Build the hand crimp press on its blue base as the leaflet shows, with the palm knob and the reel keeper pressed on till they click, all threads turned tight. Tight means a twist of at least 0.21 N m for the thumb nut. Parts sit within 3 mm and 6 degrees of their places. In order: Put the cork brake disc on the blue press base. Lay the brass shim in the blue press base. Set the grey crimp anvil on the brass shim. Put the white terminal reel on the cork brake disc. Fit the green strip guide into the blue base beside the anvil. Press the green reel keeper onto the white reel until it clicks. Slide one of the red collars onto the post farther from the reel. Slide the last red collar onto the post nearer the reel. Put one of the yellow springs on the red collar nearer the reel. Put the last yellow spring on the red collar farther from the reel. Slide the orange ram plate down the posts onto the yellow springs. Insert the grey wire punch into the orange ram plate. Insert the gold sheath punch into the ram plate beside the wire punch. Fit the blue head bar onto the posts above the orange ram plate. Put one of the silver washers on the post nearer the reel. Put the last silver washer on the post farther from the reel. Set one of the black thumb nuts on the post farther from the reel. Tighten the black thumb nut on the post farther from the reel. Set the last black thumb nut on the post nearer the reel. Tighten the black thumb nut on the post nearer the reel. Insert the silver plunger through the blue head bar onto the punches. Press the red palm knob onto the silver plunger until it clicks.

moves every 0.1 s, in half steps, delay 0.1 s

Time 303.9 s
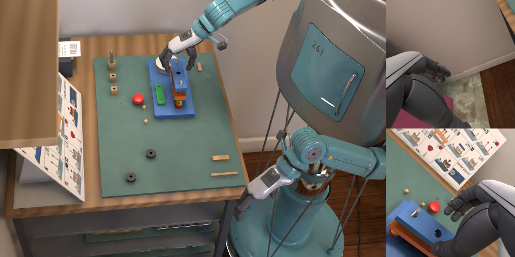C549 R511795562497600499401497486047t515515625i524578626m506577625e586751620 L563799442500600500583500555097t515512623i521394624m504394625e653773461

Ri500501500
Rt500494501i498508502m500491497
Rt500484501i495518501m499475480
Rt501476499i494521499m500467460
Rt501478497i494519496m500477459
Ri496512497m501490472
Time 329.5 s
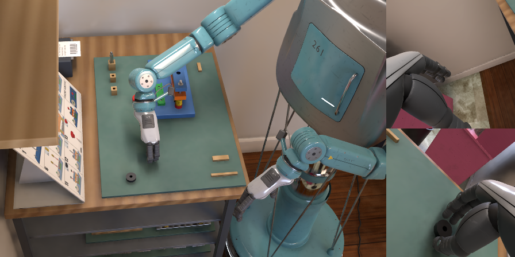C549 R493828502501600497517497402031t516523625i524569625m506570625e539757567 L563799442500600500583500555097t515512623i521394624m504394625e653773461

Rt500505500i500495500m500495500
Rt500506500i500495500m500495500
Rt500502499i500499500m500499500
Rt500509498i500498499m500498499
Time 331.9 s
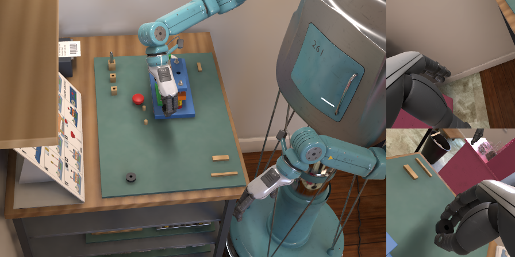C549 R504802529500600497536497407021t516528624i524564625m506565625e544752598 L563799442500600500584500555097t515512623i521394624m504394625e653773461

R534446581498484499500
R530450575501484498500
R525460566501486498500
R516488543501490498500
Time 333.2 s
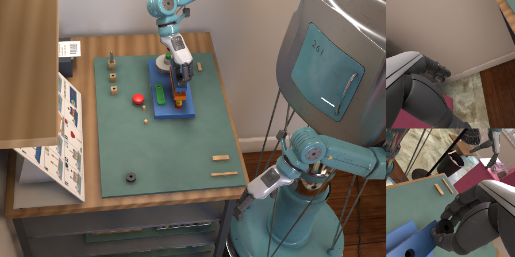C549 R513793550502600496549496413021t516528624i524564625m506565625e550741616 L563799442500600500583500555097t515512623i521394624m504394625e653773461

R500514500
R500514500
R500510500
hold
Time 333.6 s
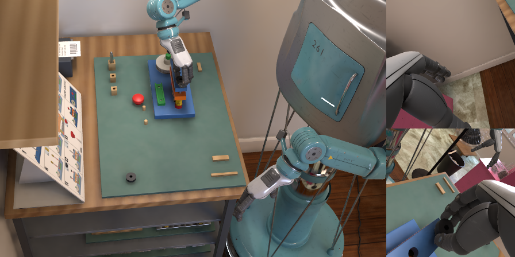C549 R513796550502600496549496413021t516528624i524564625m506565625e550742616 L563799442500600500583500555097t515512623i521394624m504394625e653773461

R500500500
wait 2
Rt500508498i499496499m500496499
Rt500499500i500499500m500499500
Ri500501500m500501500
Rt500499500i500502500m500502500
Rt500499500i500503500m500503500
Rt500498500i500503500m500503500
Rt500491500i500509500m500508500
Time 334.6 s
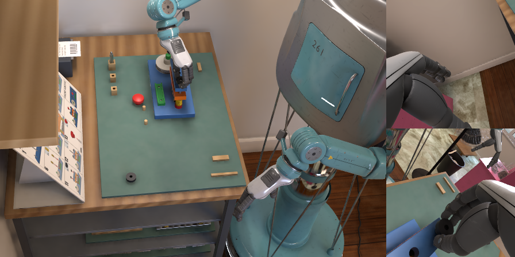C549 R513796550502600496549496413027t516525625i524567626m506568626e551743616 L563799442500600500583500555097t515512623i521394624m504394625e653773461

Rt500490500i500510500m500509500
Rt500492500m500508500
Rt500497500
hold
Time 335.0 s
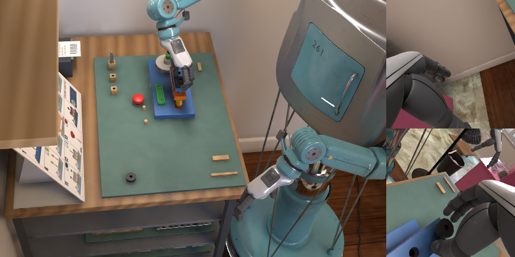C549 R513796550502600496549496413045t515516625i524577626m506576626e551743616 L563799442500600500583500555097t515512623i521394624m504394625e653773461

hold
R504500493
R511498481
R519498477502500501500
R523500488
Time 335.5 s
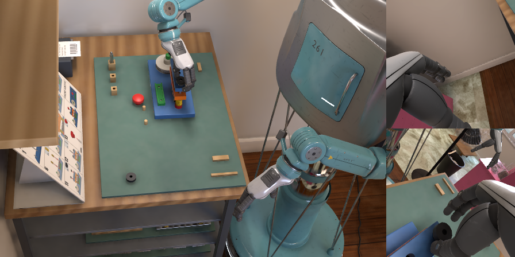C549 R514796547502600496549496413047t515515625i524577626m506577626e551743615 L563799442500600500583500555097t515512623i521394624m504394625e653773461

R526500494
R527500489t501506500
R524500481t502509500
R515500473t501512499
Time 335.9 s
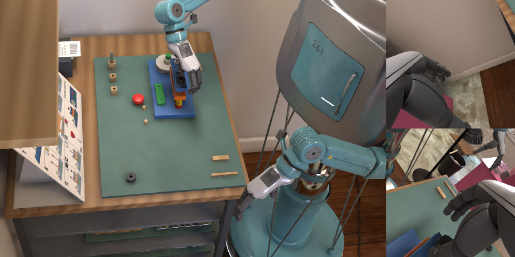C549 R519796546501600497549497413055t516508625i524577626m506577626e552743616 L563799442500600500584500555097t515512623i521394624m504394625e653773461

R502500470t499514499
R489500470t496514499
R478500476t493509499
R470500485t490505499
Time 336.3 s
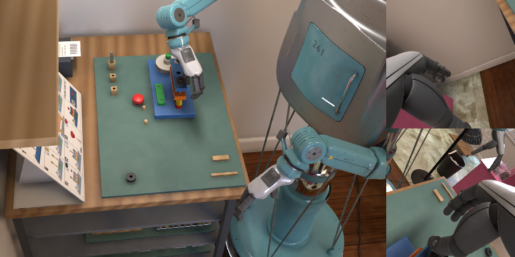C549 R519796540502600497549496413039t520524624i524577626m506577626e551746612 L563799442500600500583500555097t515512623i521394624m504394625e653773461

R469500500t491499500
R473502511t493495500
R480502520t496493501
R489500525t499491501
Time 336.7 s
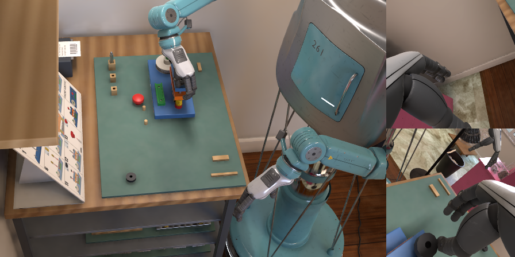C549 R514796540502600497549496413037t511526623i524577626m506577626e548746611 L563799442500600500583500555097t515512623i521394624m504394625e653773461

R500502528t501490501
R509502526t504492501
R520500520t506493501
R528500510t508495501
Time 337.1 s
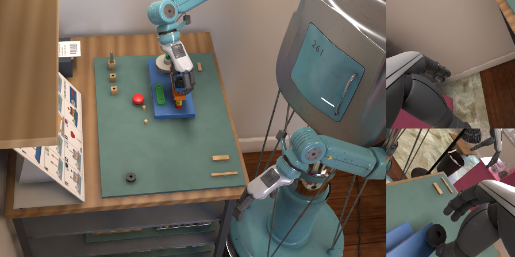C549 R514796546501600497549496413047t508516624i524577626m506577626e549744613 L563799442500600500583500555097t515512623i521394624m504394625e653773461

R530500502t509499500
R528502492t509503500
R521502481t507507500
R515500473t504509500
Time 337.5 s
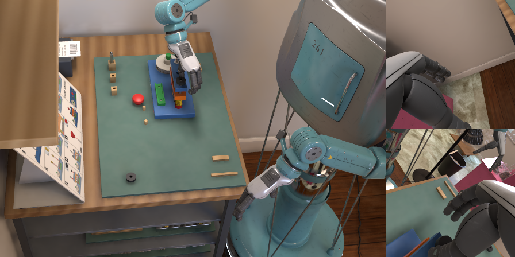C549 R519796546501600497549497413055t517508624i524577626m506577626e552743616 L563799442500600500584500555097t515512623i521394624m504394625e653773461

R503498471t501511500
R490498471t498512500
R481500476t495510500
R472500484t493507500
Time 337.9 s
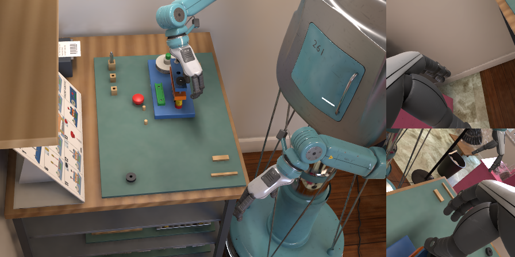C549 R519796540502600497549497413042t526520624i524577626m506577626e551746613 L563799442500600500583500555097t515512623i521394624m504394625e653773461

R469502497t491501500
R469502508t489496500
R476502519t488491500
R485502527t491487501
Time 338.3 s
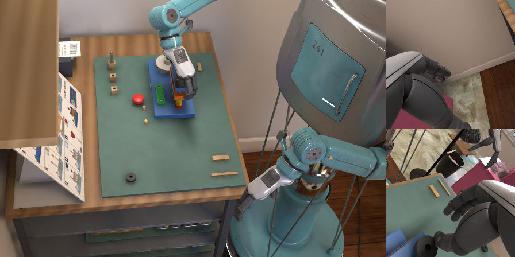C549 R514796541502600497549496413034t514529623i524577626m506577626e548745611 L563799442500600500583500555097t515512623i521394624m504394625e653773461

R497504531t495485501
R510504529t500486501
R513502519t504489501
R509500508t506493501
